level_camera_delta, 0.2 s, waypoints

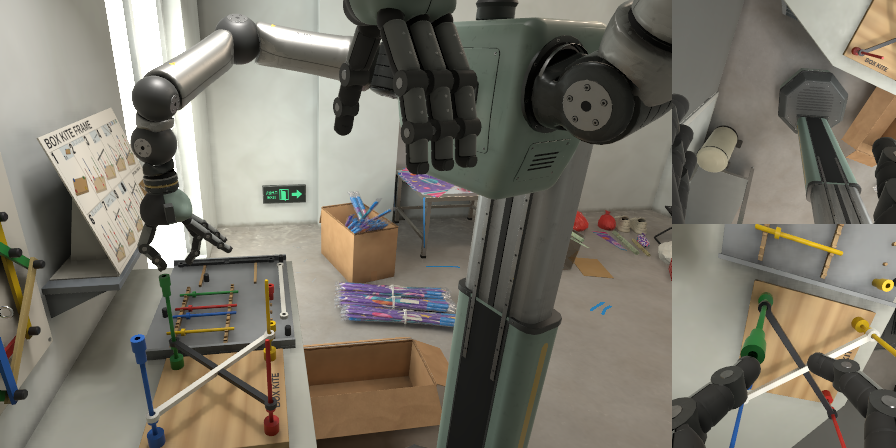R -312 396 767, 3 100 2, 88 -4 48, 34, tips 0 -27 145, 23 102 129, 0 25 147, -23 101 131. L 45 67 376, 0 100 0, -47 0 88, 126, tips 0 76 145, 23 -74 147, 0 -74 147, -23 -74 147. Base. Camera 670, 1 38 93, 100 -2 0

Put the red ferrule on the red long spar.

R510500522500507500506t500497499i500500500m500503500r500503497 L499500500 B500500500
